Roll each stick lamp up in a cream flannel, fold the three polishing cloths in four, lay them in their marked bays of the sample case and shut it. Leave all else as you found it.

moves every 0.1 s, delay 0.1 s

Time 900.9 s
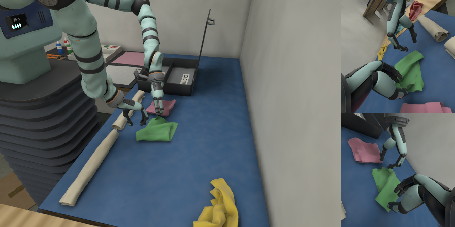C535 R468615399503600501598497517026t513520604i518559605m503558605e444505364 L486617424501600496473504596026t513480605i518441605m503441606e464531504

R499499499 L498506499
L498508499
L498509498
L498510498
L498510498
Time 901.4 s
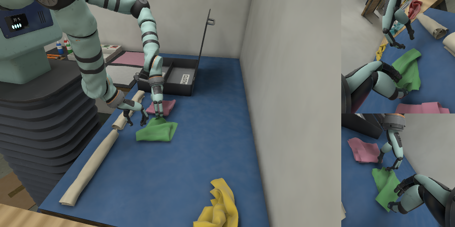C535 R468615398503600501598497517026t513520604i518559605m503558605e444505364 L485622423501600496473504596026t513480605i518441605m503441606e464533503

L498508498
L499505499
L499502499
hold
hold
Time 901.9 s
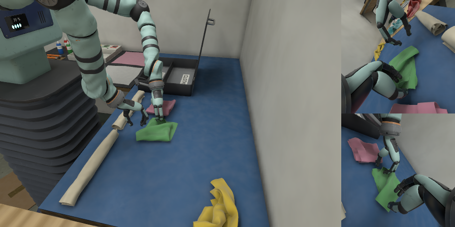C535 R468615398503600501598497517026t513520604i518559605m503558605e444505364 L485626423501600497473504596026t513480605i518441605m503441606e463536501

Lt500498500i500502500m500503500
Lt500496499i500501500m500502499
Lt501492498i500504499m500503499
Lt500497500i500503500m500503500
Lt500498500i500501500m500501500
Lt500495499i500503499m500503499
Lt500502500i500499500m500501500
Lt500497500i500502500m500502500
Lt500502501i500499501
Lt500500501i500502501m500502500
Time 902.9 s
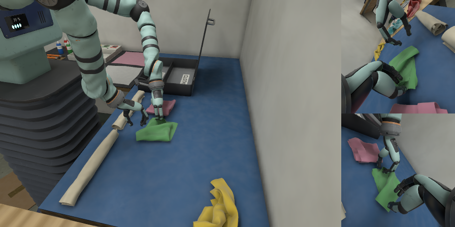C535 R468615398503600501598497517026t513520604i518559605m503558605e444505364 L485626423501600497473504596014t513473604i518446605m503447605e463537501

Lt500499500i500500501m500501500
Lt500494498i500504499m500503499
Lt500498500i500504500m500502500
Lt500498500i500503499m500501500
Lt500502501i500501500
Lt500499500i500502500m500501500
Lt500494498i500504499m500502499
Lt500498500i500503500m500503500
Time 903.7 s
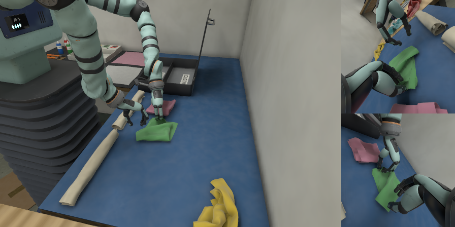C535 R468615398503600501598497517026t513520604i518559605m503558605e444505364 L485626423501600497473504596009t513471604i518450605m503449605e463537501

Lt500498499m500501500
Lt500503501i500499501m500500501
Lt500500501i500501500
Lt501495499i500504499m500501500
Lt501488496i500508497m500504498
Lt500501500i500499500m500501500
Lt500499500i500501500
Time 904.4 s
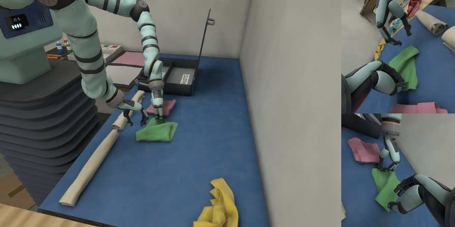C535 R468615398503600501598497517026t513520604i518559605m503558605e444505364 L485626423501600497473504596000t513466603i518454605m503452604e463537501

Lt500496499i499503499m500501500
Lt501491497i499506498m500503499
Lt501490496i499507497m500504498
Lt501490496
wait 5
L496499500500498500500
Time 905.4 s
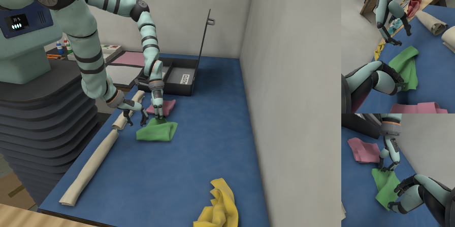C535 R468615398503600501598497517026t513520604i518559605m503558605e444505364 L485626423501600497473504596000t513465603i517454605m503454604e463537501

L493499500500496500500
L491498500500496500500
L492498501500495499500
L492499500500494499500
L492499500500495500500
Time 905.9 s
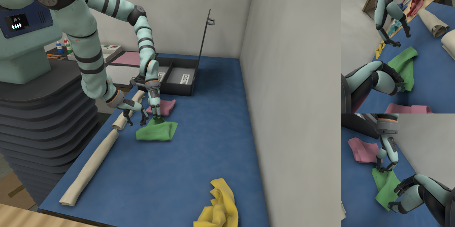C535 R468615398503600501598497517026t513520604i518559605m503558605e444505364 L482626423501600497465504594000t513465603i517454605m503454604e459542506

L493498500500496500500
L494498499500496500500
L496499499
hold
hold
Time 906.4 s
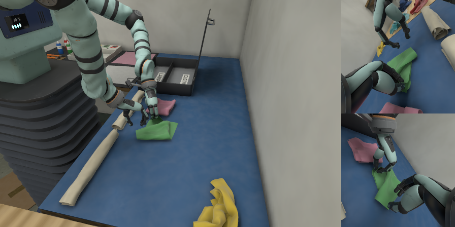C535 R468615398503600501598497517026t513520604i518559605m503558605e444505364 L480626423501600497459504591000t513465603i517454605m503454604e455547508

L498498501
L498498502t501494498i500505498m500501500
L498498502t500503500i501498500m500496501
L498498502t500506501i501496500
L498498503t500513502i501489501m500490501
L498498503t500507502i500495501m500496501
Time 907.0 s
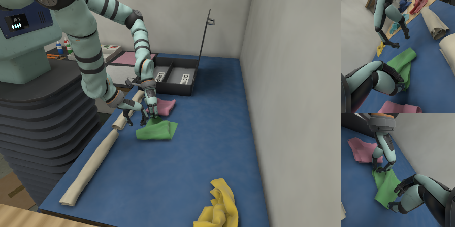C535 R468615398503600501598497517026t513520604i518559605m503558605e444505364 L479626424501600497459504591003t513467603i517453605m503451605e454547510

L497498502t500509500i500493500m500493500
L497497501t500502500i500499500m500499500
L496494500501502499500t500507500i500494500m500494500
L496489500501504499500t500502500i500498500m500499500
L496484499500506500500t500506500i500494500m500494500
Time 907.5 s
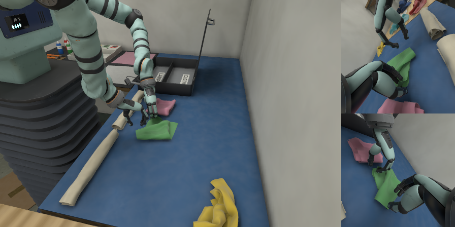C535 R468615398503600501598497517026t513520604i518559605m503558605e444505364 L478625426502600497461503592021t513478605i518444605m503444605e454546511

L496481499500507500500t500501500i500499500m500499500
L496481499500507500500t500504500i500496500m500496500
L496484499500506501500m500497500
L497490498
L499496499500501500500
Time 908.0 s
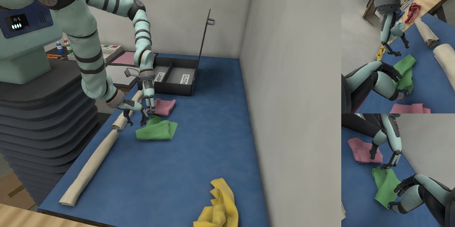C535 R468615398503600501598497517026t513520604i518559605m503558605e444505364 L477616426502600497472503596032t513483605i518439605m503439605e458537512

hold
hold
Rt500501500i500501500
R498501499500500498500i500499500 L500498500500501500500
R498503499500500497500 L502497500500502500500
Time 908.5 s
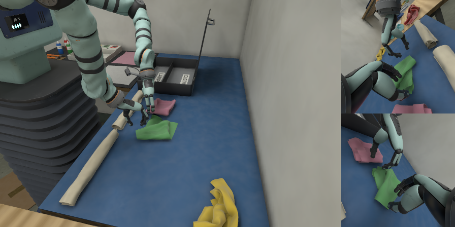C535 R468615398504600500598496517026t513520604i518559605m503558605e444505364 L477615426501600497473504596034t512484605i518438605m503437605e458536512

R498503500501500496500e500512491 L504496501500503500500m500501500
R498503500501500496500e500513489 L504496501500503500500
R498503499501499496500e500511492 L503497501501502500500
R498504500501499496500 L503497501501502500500
R498503500501500497500e499512494 L504495501500503500500
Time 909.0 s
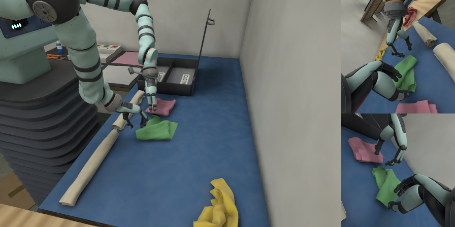C535 R468618399510599502598489518024t513521604i518558605m503558605e444510361 L480614426501600497477503597034t513484605i518438605m503438605e461531510

R497503500501500497500t500502500i500499500e499511493 L504496501500503500500t500499500
R498503499500500496500t500506499i500497500m500498500e499511494 L503496501500502500500
R498503500500500497500t500502500i500499500m501500500e499511495 L503497501500502500500
R498502500501499497500t500499500m500499500 L504496501500503500500
R498503500501499497500i500501500 L504496501500503500500
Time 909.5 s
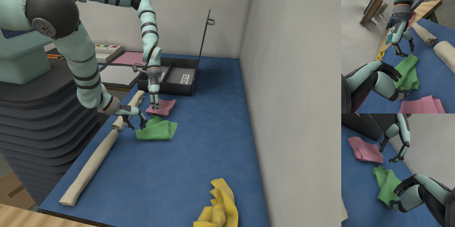C535 R468620399516599503597484518020t513524604i518556605m504557605e443516358 L482613427501600496482504598033t513483605i518438605m503438605e464526508

R498503499501500497500 L504496501500502500500i500501500
R498502500 L503496501501502500500
R499501500500500498500e498508494 L502496501501503500500
R499501500500500498500 L503496501500503500500e500501500
R498502499501500498500 L503497500500502500500
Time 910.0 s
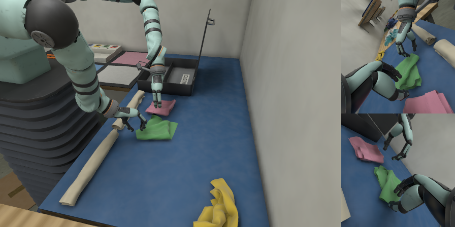C535 R467622399520598504596479518022t513522604i518557605m503557605e443521356 L485612429501600497487503599032t513483605i518439605m503438605e466520504

R498502499 L503497500500502500500
R498501500500500499500 L504496501500502500500
R498501500500500499500e498506497 L504496502500503500500
R499501500e498506495 L503496502500503500500
R499501499500500499500 L503496501500502499500
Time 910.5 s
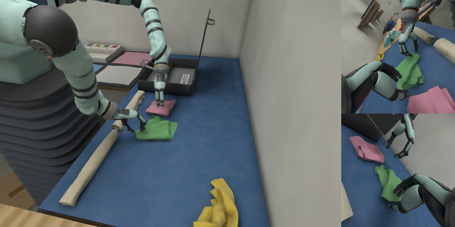C535 R467623399522597504596477518022t513522604i518557605m503557605e442524354 L488611429500600497492503600032t513483605i518439605m503438605e464523507

R499501499 L503497501500502500500
R500500499 L504496501500503500500m500501500
R499501500500500499500e498505496 L504497501
R499501500e498507495 L503496501500502500500
R499501499501500499500e498506495 L503496501500503500500
